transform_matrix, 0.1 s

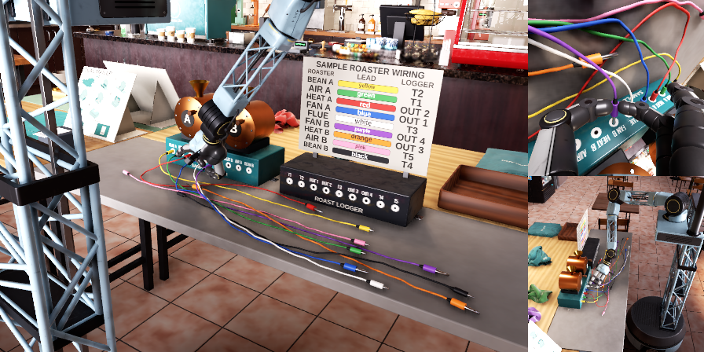R 582 221 52, 35 54 -77, -8 83 55, 6, tips 0 -17 159, 30 94 177, 0 13 161, -30 100 174. Base. Camera -430 -820 586, 73 58 -36, 62 -78 3
matrix: -0.935 -0.080 0.345 0.582 0.129 0.831 0.541 0.221 -0.330 0.550 -0.767 0.052; gripper: 0.006; thumb: 0.000 -0.017 0.159; index: 0.030 0.094 0.177; middle: 0.000 0.013 0.161; ring: -0.030 0.100 0.174
base: 0.000 0.000 0.000

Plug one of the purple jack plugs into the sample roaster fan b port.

matrix: -0.967 -0.090 0.237 0.586 0.058 0.832 0.551 0.221 -0.247 0.547 -0.800 0.052; gripper: 0.000; thumb: 0.000 -0.009 0.154; index: 0.030 0.095 0.177; middle: 0.000 0.000 0.154; ring: -0.030 0.094 0.177
